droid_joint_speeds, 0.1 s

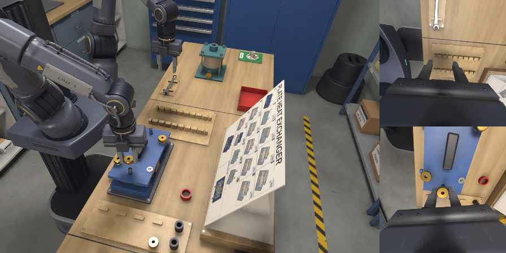R joints 20 13 16 112 -29 58 -92, 389 -288 142, 0 -1 -100, 97 25 -1, 29. L joints -41 12 -24 111 -16 65 115, 371 155 202, 0 0 -100, 100 0 0, 50. Torso joints 482. Base. Camera 668 -753 756, -15 72 -67, 97 24 4

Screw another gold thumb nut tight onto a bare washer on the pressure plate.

[-0.20, -0.01, 0.41, 0.32, -0.11, -0.03, -1.30, 1.00, 0.00, 0.00, 0.00, 0.00, 0.00, 0.00, 0.00, 0.55, 0.000, 0.000, 0.000, 0.00]
